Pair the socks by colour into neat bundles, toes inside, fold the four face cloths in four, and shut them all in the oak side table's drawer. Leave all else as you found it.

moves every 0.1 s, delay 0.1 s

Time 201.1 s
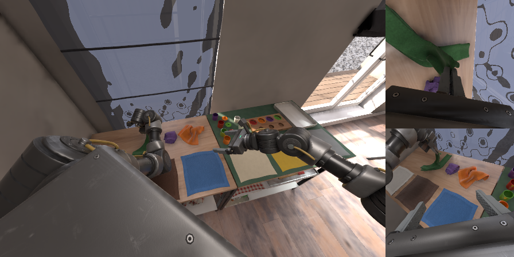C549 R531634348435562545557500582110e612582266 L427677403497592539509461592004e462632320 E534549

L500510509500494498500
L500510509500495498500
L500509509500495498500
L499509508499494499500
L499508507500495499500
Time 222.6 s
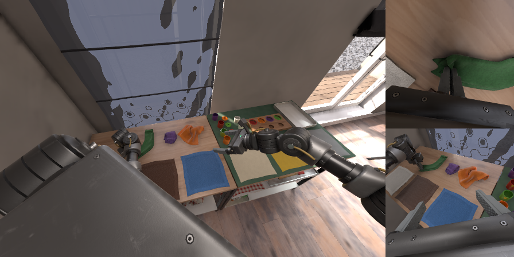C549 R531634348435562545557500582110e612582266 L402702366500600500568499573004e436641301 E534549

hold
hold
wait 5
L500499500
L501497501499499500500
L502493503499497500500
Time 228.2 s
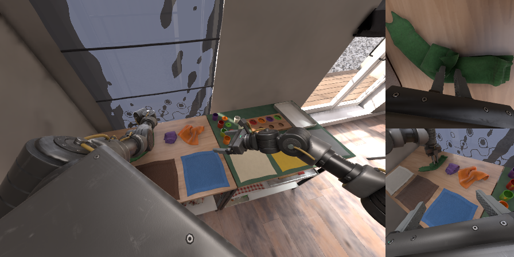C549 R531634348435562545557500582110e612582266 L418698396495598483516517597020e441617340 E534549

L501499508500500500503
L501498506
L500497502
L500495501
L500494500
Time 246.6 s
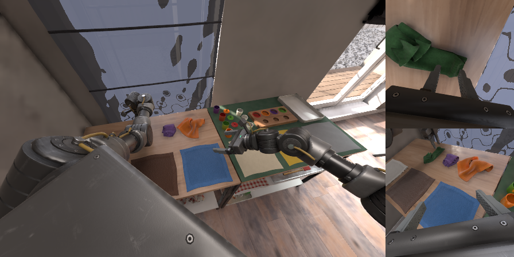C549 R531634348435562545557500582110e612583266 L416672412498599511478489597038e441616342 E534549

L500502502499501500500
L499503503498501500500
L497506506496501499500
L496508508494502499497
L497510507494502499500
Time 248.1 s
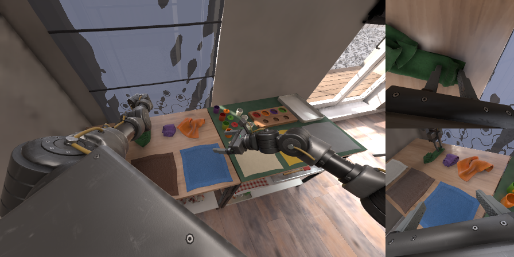C549 R531634348435562545557500582110e612583266 L415682416500600500482500598035e439604351 E534549

L500500500500500500490
L500500500500500500490
L500500500500500500490
L500499500500500500503
L500500500500500500494
L500500500500500500490
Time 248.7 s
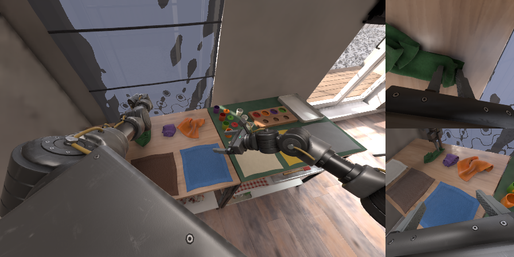C549 R531634348435562545557500582110e612583266 L415682416500600500481500598029e439604351 E534549

L500500500500500500490
L500499500500500500503
L500500500500500500495
hold
hold
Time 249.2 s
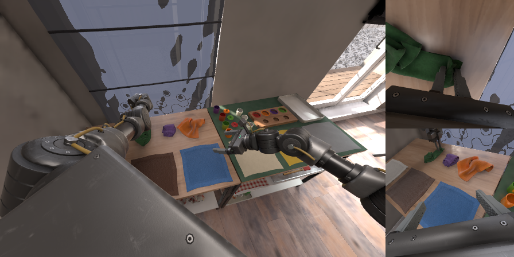C549 R531634347435562545557500582110e612583266 L415682416500600500481500598013e439603351 E534549

hold
L500500499500500500493
L500500499500500500493
hold
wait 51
L500498500501500500500
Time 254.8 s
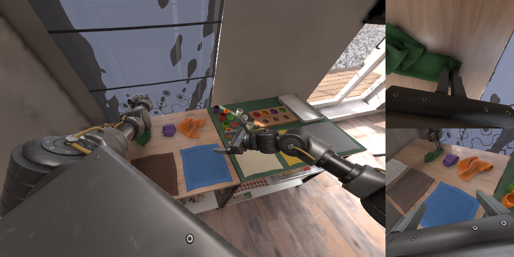C549 R531634347435562545557500582110e612583266 L415682416500600500481500598007e439604351 E534549

L500495499502501500500
L500492498504502500500
L500490497505502501500
L500488495506502501500
L500487493507502501500
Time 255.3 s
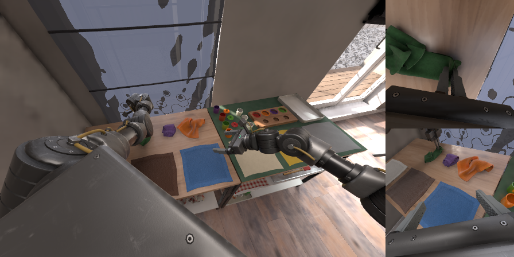C549 R531634347435562545557500582110e612583266 L415678415499600507484493598007e442611346 E534549

L500487493508503501500
L501488492507503500500
L500488491507504500500
L501490491507504501500
L501490489506505501500
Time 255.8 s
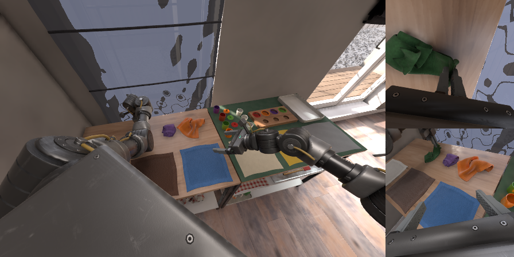C549 R531634347435562545557500582110e612583266 L415672411499598520490480597007e442622335 E534549

L501490488506505500500
L501490487506505500500
L501491487506505500500
L501492486506506500500
L500493486506505500500
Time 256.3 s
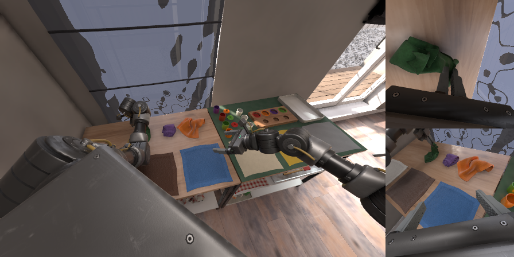C549 R531634348435562545557500582110e612583266 L415667404501595531499469595007e438630325 E534549

L501495486506505501500
L501497487507505501500
L500499487507505500500
L500501487508505500500
L500502486509504500500
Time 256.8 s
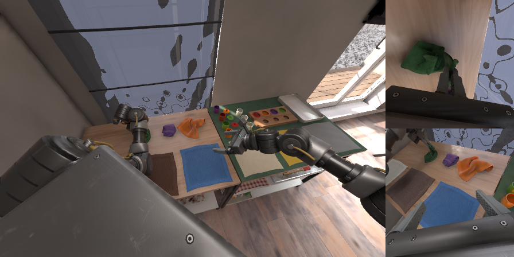C549 R531634348435562545557500582110e612583266 L415665397504591542508457590007e444636316 E534549

L500504486509504500500
L499504487509504501500
L499506487508504501500
L499506488507504501500
L500508488505503501500
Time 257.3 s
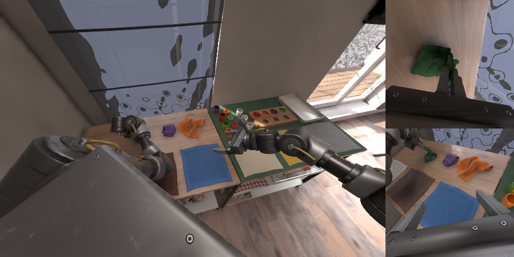C549 R530634348435562545557500582110e612583266 L415668390507583555514444582007e466633316 E534549

L500510488
L500511489
L499510491
L499509493500500500500
L500508495
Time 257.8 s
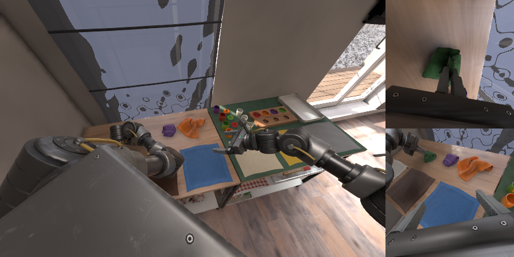C549 R531634348435562545557500582110e612583266 L415673385508582557516443580007e475629319 E534549

L500505496
hold
hold
L500500500
hold
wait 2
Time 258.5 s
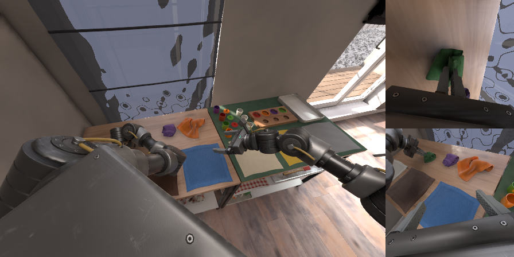C549 R531634348435562545557500582110e612583266 L415674384508582557516443580007e476628320 E534549

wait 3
L500502499
L500503497
L500505496
L500507495
L500506495
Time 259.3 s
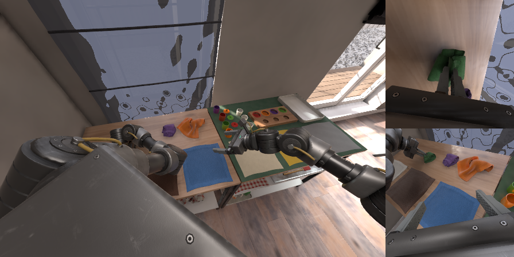C549 R531634348435562545557500582110e612583266 L414676383508582557515443580007e477627321 E534549

L501505496
hold
hold
hold
L500499499499500500503
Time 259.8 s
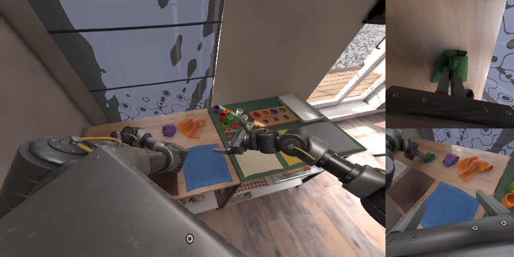C549 R531634348435562545557500582110e612583266 L415678382508582557516442580007e478626322 E534549

L500497498499500500516
L499495496
L499494494
L499496490
L499497487
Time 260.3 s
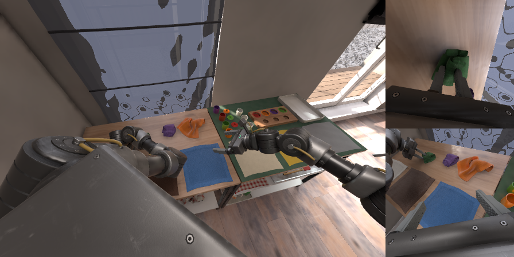C549 R531634348435562545557500582110e612583266 L414676379508582556516443581023e477630317 E534549

L498498484
L498499484
L498500487
L499500490500500500503
L499496494e496506492
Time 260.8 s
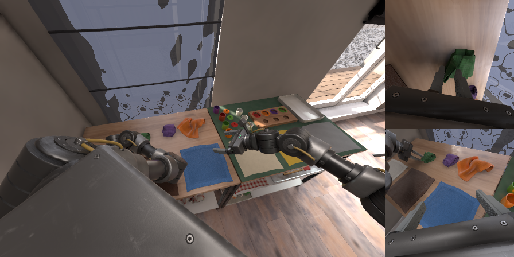C549 R531634348435562545557500582110e612583266 L413675372507582556515443581023e477632313 E534549

L500492497500500500504e492510487
L499488499e488513482
L500485499e485514480
L499483499500500501500e482513479
L500484500
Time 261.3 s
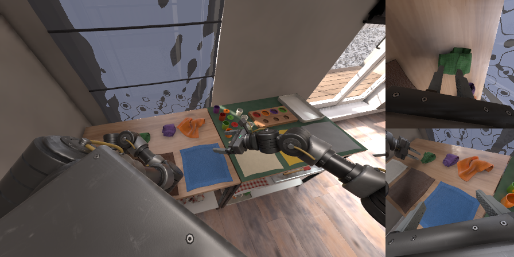C549 R531634348435562545557500582110e612582266 L413669371507582556516444581027e470638304 E534549

L500486501499501502500
L500487502498502503504
L500487504498502504500
L500488505498502503505
R500500500 L501489507498502503500
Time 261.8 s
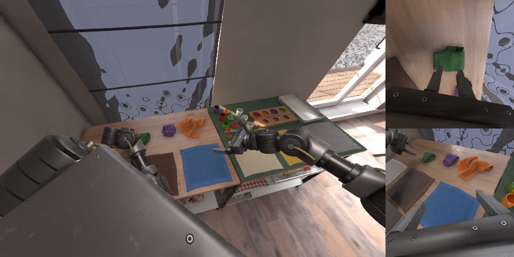C549 R531634348435562545557500582110e612582266 L413662373504585553520447582032e458643294 E534549

L501489508497502504500
L502490508498502504500
L501491506498501503500
L501494505499501501500
L501496504499501501500
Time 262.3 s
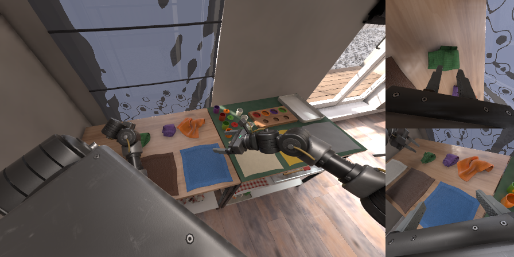C549 R531634348435562545557500582110e612583266 L414658376500587550525452584032e444644292 E534549

L501498502
hold
hold
hold
L500500503499499500500
L501501507497499499493
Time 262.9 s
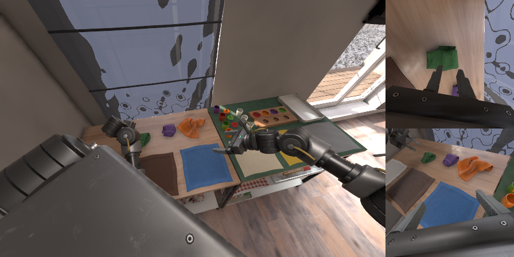C549 R531634348435562545557500582110e612582266 L414657377500587549526452584032e443644292 E534549

L501503512494498499500
L502505515492497498486
L502507517490496498500
L503508518489495498482
L503510517488494498500
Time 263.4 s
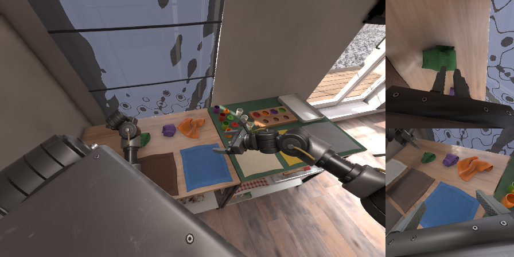C549 R531634348435562545557500582110e612582266 L415660384500593537520464591011e432641301 E534549

L502512515488494497500
L502513512488495497500
L502514508488495498500
L502515506491497499500
L502516505495498499500
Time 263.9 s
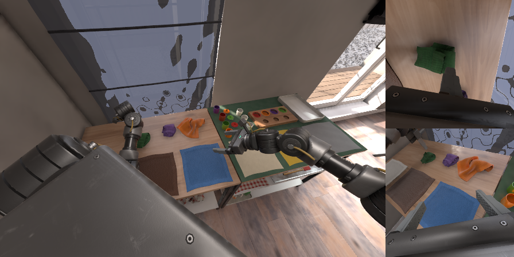C549 R531634348435562545557500582110e612582266 L416667390500599516510484598000e429636312 E534549

L501516504
L501515502
L501512501
L500508500
L499504499
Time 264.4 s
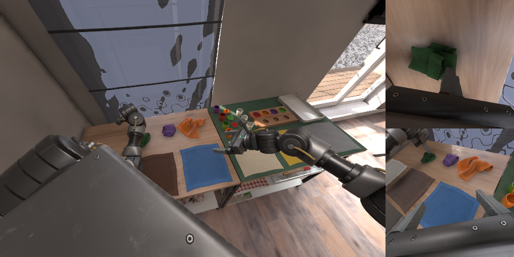C549 R531634348435562545557500582110e612582266 L417674392501599514509486599000e433636314 E534549

L500501497
L500500493
L499500491
L499500489
L499499488
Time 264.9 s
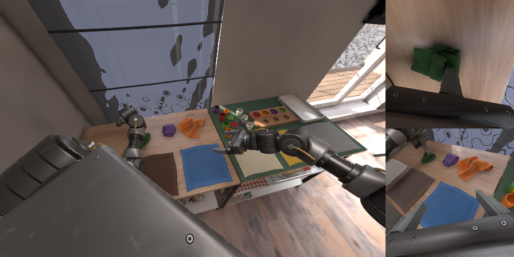C549 R531634348435562545557500582110e612582266 L416675389501599514509486599000e432637310 E534549

L499499486
L499499486
L499499486
L499500487
L498500487
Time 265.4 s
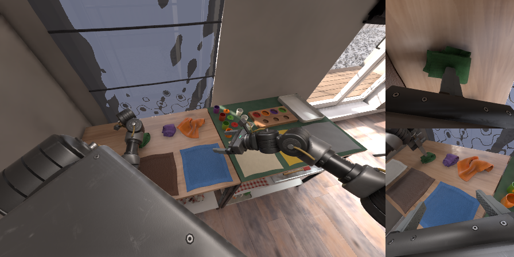C549 R531634348435562545557500582110e612582266 L416674382501599514509486599000e430639304 E534549

L499499487
L499499486
L499500486
L499503486
L499505486
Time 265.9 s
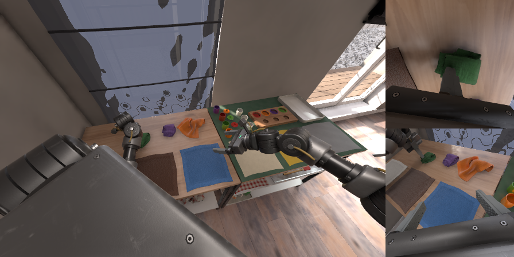C549 R531634348435562545557500582110e612582266 L415674375501599514509486599000e428641297 E534549

L499505487
L499504489
L499500492
L499495494
L500490495
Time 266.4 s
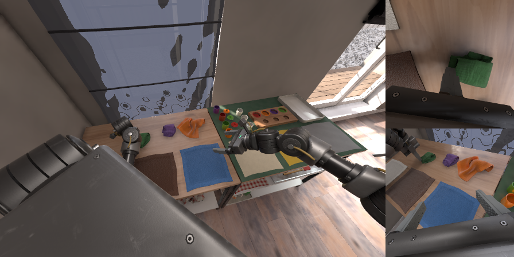C549 R531634348435562545557500582110e612582266 L414676370501599514509486599000e428642292 E534549

L500486497
L500484499501501500500
L500485500503501500500
L500486501506503501500
L500486502508505502500
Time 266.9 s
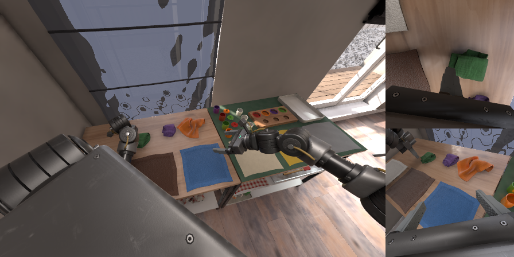C549 R531634348435562545557500582110e612582266 L414669369501599517510483598000e425642291 E534549

L500486504509505502500
L500486505510505502500
L500487506510505502500
L500487507509506502500
L501488507508505502500
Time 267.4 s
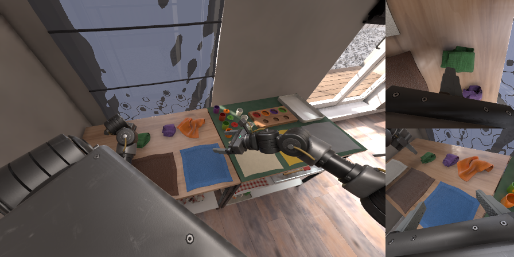C549 R531634348435562545557500582110e612582266 L414662371500594533520468593000e430643289 E534549

L500489506507504502500
L501493504505503501500
L500495503504502501500
L500497502
L500499501501500500500
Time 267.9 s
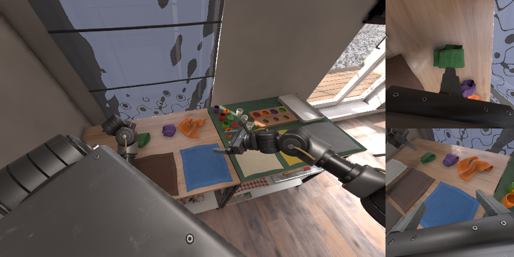C549 R531634348435562545557500582110e612582266 L414658374500591542526459587000e434644289 E534549

hold
hold
hold
L501500500
R501500499 B500500502
R502500499 L502500501 B500500504
